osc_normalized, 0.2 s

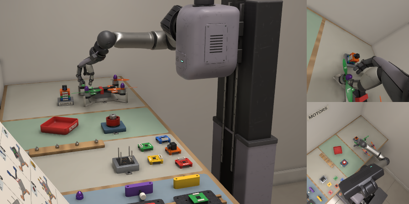R 359 -432 99, 0 0 -100, 70 -71 0, 24, tips 13 21 104, 20 58 105, 5 58 105, -8 34 55. Base. Camera 571 1147 523, -28 -91 -31, -95 30 -1

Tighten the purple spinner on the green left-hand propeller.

[0.001, 0.000, -0.028, 0.000, 0.000, 0.000, 0.40, 0.000, 0.000, 0.000, 0.000, 0.000, 0.000, 0.000, 0.000, 0.000, 0.000, 0.000, 0.000, 0.000, 0.000, 0.000]
